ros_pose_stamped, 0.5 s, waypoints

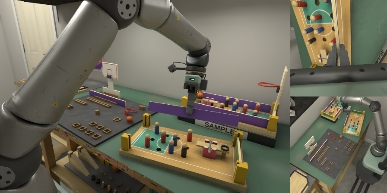R 522 -186 967, -29 -6 -96, 93 21 -29, 5. Base. Camera -36 -403 1221, 76 56 -33, 60 -80 1
pose: {position: {x: 0.5220, y: -0.1858, z: 0.9674}, orientation: {x: -0.616, y: -0.773, z: 0.115, w: 0.093}}
gripper: {position: 0.0049}
base: {forward: 0.0000, left: 0.0000, turn_left: 0.000}

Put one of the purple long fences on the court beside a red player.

pose: {position: {x: 0.5228, y: -0.1853, z: 0.9485}, orientation: {x: -0.617, y: -0.773, z: 0.115, w: 0.093}}
gripper: {position: 0.0001}
